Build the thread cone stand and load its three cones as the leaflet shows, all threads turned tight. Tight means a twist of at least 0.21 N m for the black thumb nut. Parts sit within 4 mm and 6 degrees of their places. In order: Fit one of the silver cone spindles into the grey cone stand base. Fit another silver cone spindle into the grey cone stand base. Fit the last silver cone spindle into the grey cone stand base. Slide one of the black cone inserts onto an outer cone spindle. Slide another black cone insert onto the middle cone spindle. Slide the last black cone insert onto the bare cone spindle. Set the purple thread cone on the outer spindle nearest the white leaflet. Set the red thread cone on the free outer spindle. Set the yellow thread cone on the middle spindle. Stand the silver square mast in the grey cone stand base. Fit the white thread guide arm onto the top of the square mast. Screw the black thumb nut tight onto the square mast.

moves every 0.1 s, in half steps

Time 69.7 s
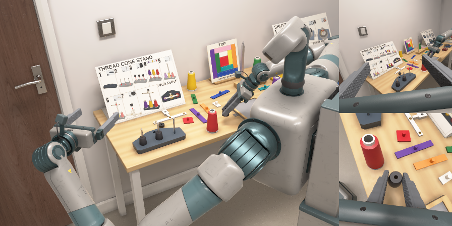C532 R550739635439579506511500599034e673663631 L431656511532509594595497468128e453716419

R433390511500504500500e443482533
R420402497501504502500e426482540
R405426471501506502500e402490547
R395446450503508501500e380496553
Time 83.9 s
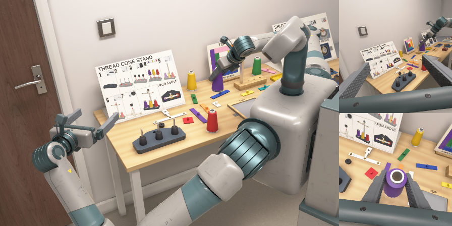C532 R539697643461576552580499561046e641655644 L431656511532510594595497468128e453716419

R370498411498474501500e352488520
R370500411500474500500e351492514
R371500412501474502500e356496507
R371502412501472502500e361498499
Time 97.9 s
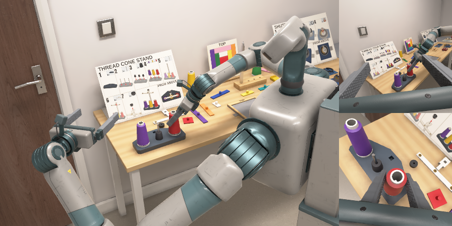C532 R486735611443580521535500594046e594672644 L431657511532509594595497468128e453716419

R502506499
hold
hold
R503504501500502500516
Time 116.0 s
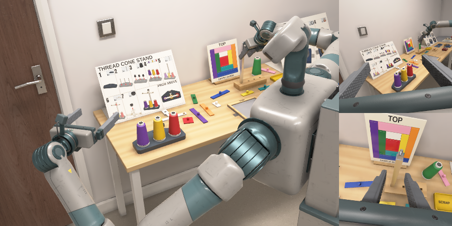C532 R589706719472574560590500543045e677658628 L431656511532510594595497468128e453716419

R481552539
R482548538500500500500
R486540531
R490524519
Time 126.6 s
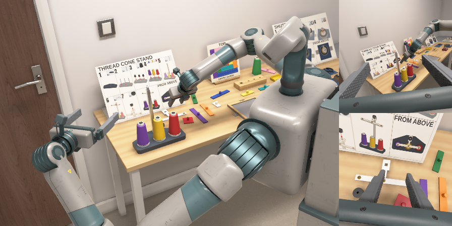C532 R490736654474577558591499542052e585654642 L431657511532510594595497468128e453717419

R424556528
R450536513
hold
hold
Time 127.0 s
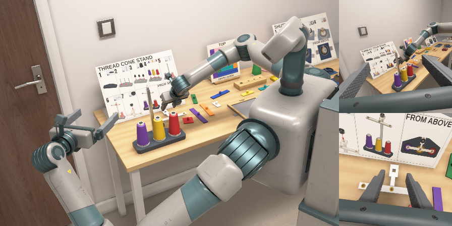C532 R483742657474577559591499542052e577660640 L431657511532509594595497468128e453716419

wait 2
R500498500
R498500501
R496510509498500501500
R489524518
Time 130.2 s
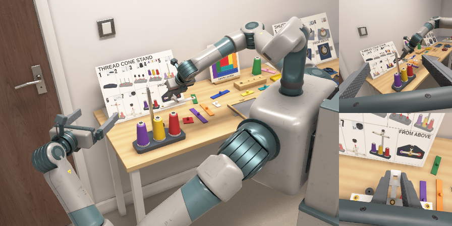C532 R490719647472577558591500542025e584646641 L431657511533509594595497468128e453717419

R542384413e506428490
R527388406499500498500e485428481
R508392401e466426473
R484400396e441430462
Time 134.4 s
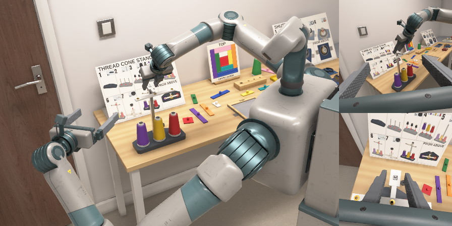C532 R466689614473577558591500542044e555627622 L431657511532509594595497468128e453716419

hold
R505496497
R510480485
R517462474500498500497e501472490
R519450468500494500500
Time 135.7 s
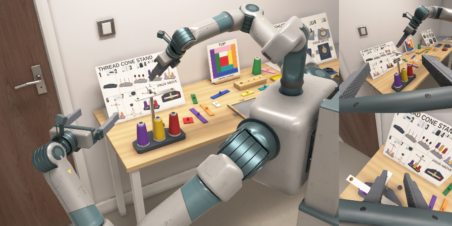C532 R473678618449576539561500579041e580626636 L431656511532509594595497468128e453716419

R532488555499416503500
R530508552499422503500
R528534549500430504500
R523568540500440504500
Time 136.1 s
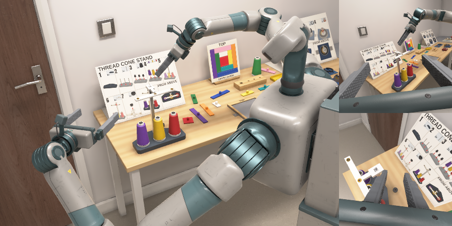C532 R477679626437576514523500597041e600634643 L431656511532509594595497468128e453716418

R521600532502450503500e554580522
R518624524501462502500e532580516
R514640517501470502500e523578512
R511646512500478500500
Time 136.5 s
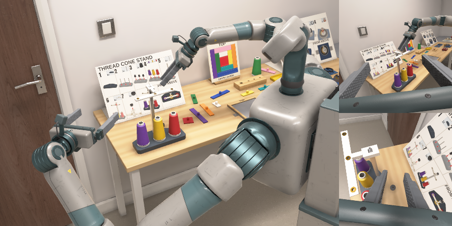C532 R479695631434576499499500600041e608646646 L431657511532509594595497468128e453716419

R509648508500484500500
R509648508500486500500
R508648507501488502500
R508646507501488502500e497572499
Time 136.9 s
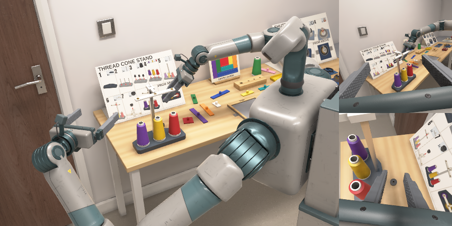C532 R480718632435576494491500600041e609658647 L431657511532509594595497468128e453716419

R507638505501490502500e489566497
R507618505500490500500
R506594503500492500500
R505558501
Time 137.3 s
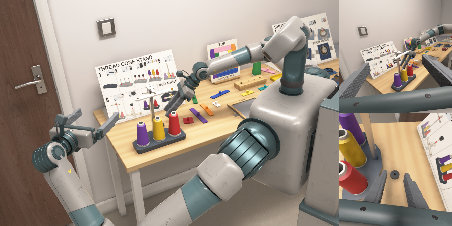C532 R481738633435575490485500599041e608667646 L431657511532509594595497468128e453716418

R504530500
hold
hold
hold
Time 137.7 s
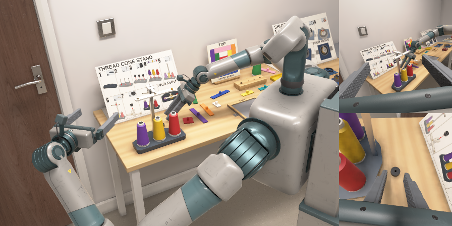C532 R481742633435575489484500599041e607669646 L431656511532509594595497468128e453716419

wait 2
R492510498
R480522498
R469538495
R461544492
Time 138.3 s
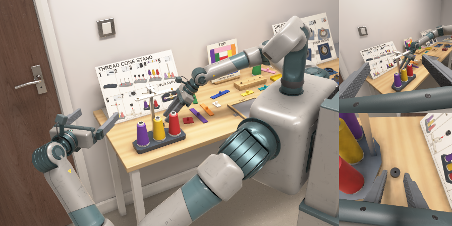C532 R479745633435575489484500599041e605671646 L431656511532509594595497468128e453716418

R464542493
R468536493
hold
hold
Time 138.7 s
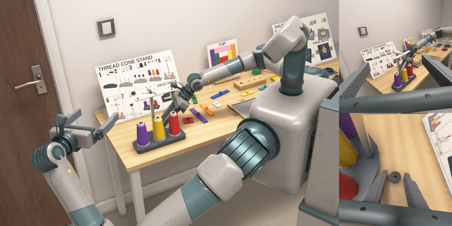C532 R473751632435575489484500599041e599675645 L431657511532509594595497468128e453716419

hold
R502500499500500500460
R502500499
hold
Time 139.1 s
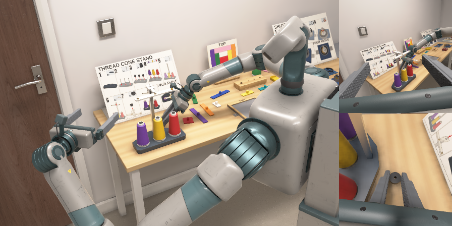C532 R473751632435575489484500599028e598675644 L431656511532509594595497468128e453716418

hold
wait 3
R502474499
R502444499e500470504
R502402499501502502500e507448508
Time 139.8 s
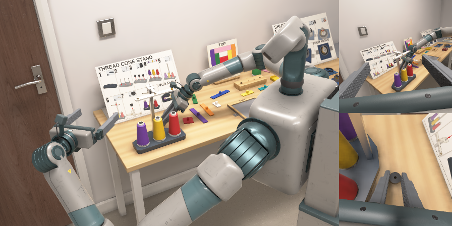C532 R473749632435575489484500599028e599674645 L431657511532509594595497468128e453716419

R502372499e509434508
R503354501500504500500e511426507
R502344499e510424506
R503340498499504498500e511424503
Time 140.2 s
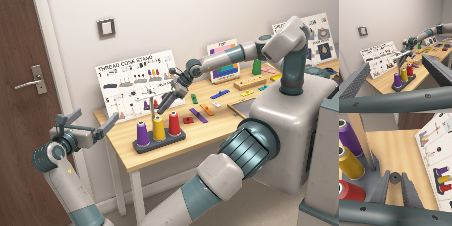C532 R473729632435575491486500599028e601663646 L431656511532509594595497468128e453716418

R502338499500504500500e507424500
R503338498500506500500e503424498
R504338495500506500500e500426496
R506338490500510500500e500422493
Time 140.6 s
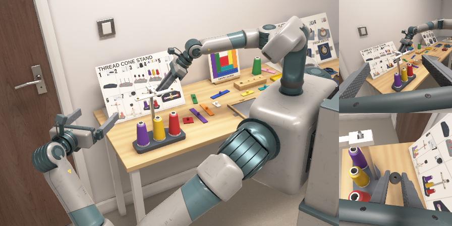C532 R473704632434575492488500599028e602651646 L431656511532509594595497468128e453716418

R505346481500514500500e494420490
R506366466500520500500
R508394454500526500500
R513430437500534500500
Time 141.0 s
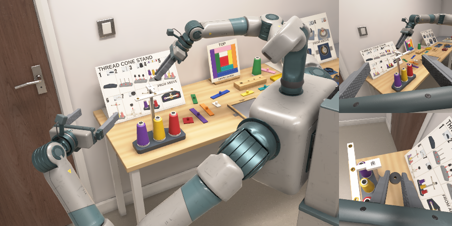C532 R474683628434575498498500600028e602639644 L431656511532509594595497468128e453716419

R514460425500542500500
R517482417500548500500
R517492417500548500500
R515496427500544500500
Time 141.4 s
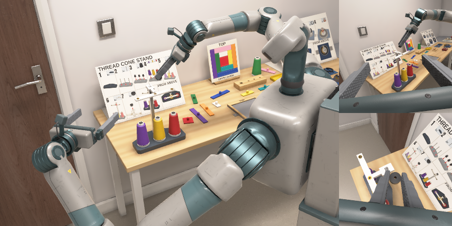C532 R475679618435575512517500598028e597631642 L431657511532509594595497468128e453716419

R514498444501536502500
R511498464
hold
hold
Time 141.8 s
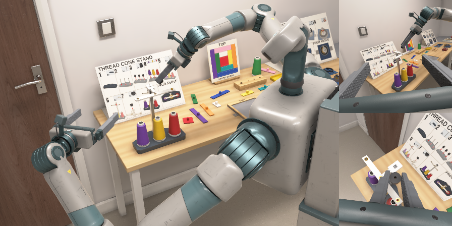C532 R477678609438575524535499594028e591627639 L430657511532509594595497468128e453716419

R503498498498502501500
hold
hold
hold
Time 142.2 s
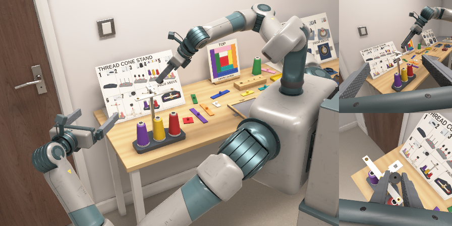C532 R477678609438575524536500593028e590627639 L431657511532509594595497468128e453716419

R489500504e488496495
R472502511
R456502516
R446504519
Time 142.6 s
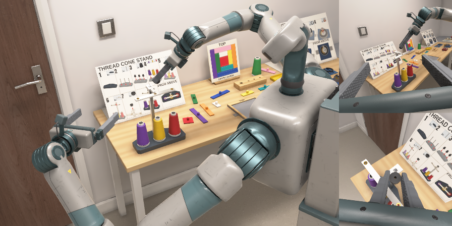C532 R473679611439575524536500593028e588627638 L431657511532509594595497468128e453716418

R449504520500500500500
R454504517
R470506512
R485508506
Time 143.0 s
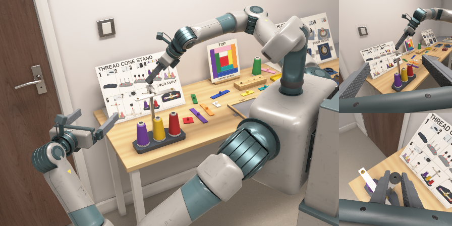C532 R466680613439575523536500593028e583628637 L431657511532509594595497468128e453716418

R497510502
R501512502
R504516500
R504518500
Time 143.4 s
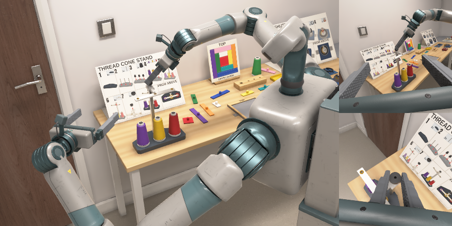C532 R465682613439575524536500593028e582630637 L431657511532509594595497468128e453716418

hold
hold
R503502498
hold
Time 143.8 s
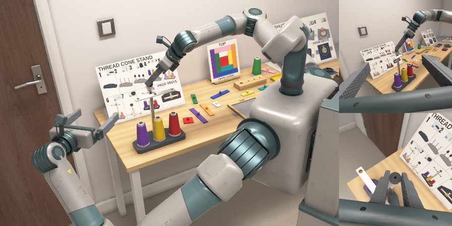C532 R465683613438575524536500593028e582631638 L431657511532509594595497468128e453716418

hold
hold
R503502501499500498532
hold
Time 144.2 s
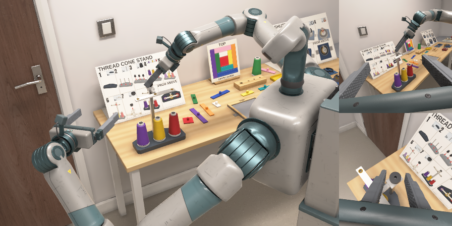C532 R465684613439575524536500593059e582631638 L431657511532509594595497468128e453716419

hold
hold
R502496499500498500500
R502494499499492498500
R502492496498480497500
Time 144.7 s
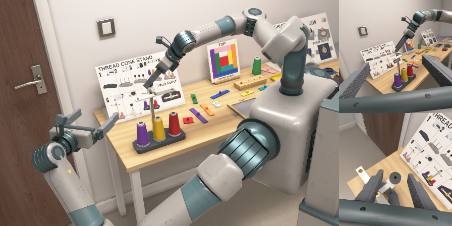C532 R465684613439576523535500594060e582631638 L431657511532509594595497468128e453716419

R501494495498462492500e517502506
R501498490497446488500
R502500487497432483500
R502500487498422480500
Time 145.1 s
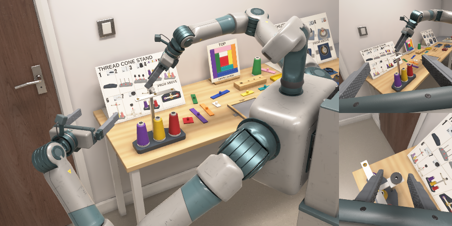C532 R465684612440580508512499599060e584631639 L431657511532509594595497468128e453716419

R505500488501416481500
R505500488502414480500
R507502489505414481500
R508502491508412482500
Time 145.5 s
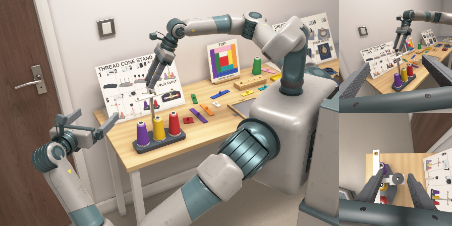C532 R465684610451586484469500595060e581635639 L431657511532509594595497468128e453716418

R508502491509412483500
R509500492512412484500
R510500494514414485500
R510502497517414486500
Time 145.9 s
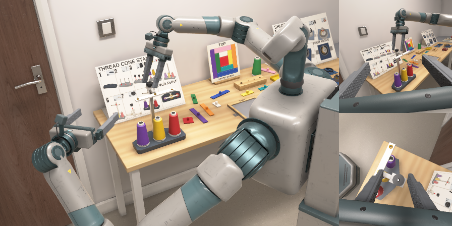C532 R466685609470591471430500571060e570638635 L431657511532509594595497468128e453716418

R509500499518414487500
R510500501519414489500
R509500504520414491500
R510502506521414493500
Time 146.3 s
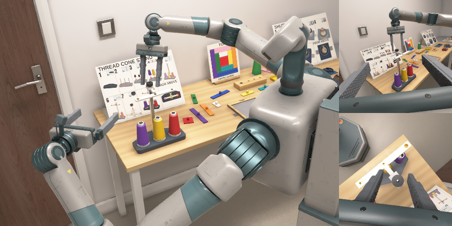C532 R467685609487595470408500538060e558637628 L430657511532509594595497468128e453716418

R508500507521414497500
R507500508522414499500
R504500507522414501500
R502500508523414503500
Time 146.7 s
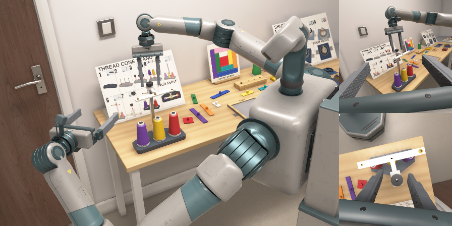C532 R468685611502598480401500487060e550635621 L431657511532509594595497468128e453716418

R501500509522414506500
R501500509521414509500e485488486
R501500509518416511500e497488495
R498500508516420512500
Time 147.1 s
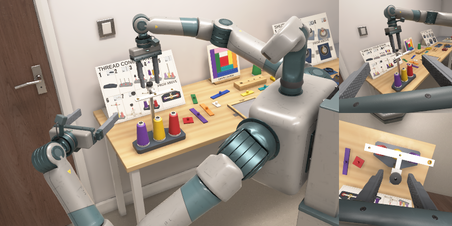C532 R467686612505600492417500445060e548634619 L431657511532509594595497468128e453716418

R499498505513432511500
R499498505510446510500
R499498503506466506500
hold
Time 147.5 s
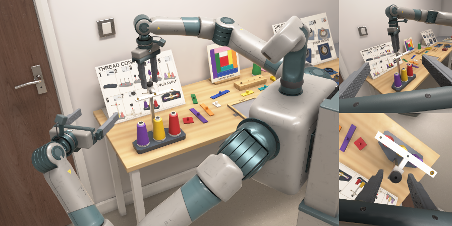C532 R467686613501600499437500423060e550633620 L431657511532509594595497468128e453716418

hold
hold
hold
hold
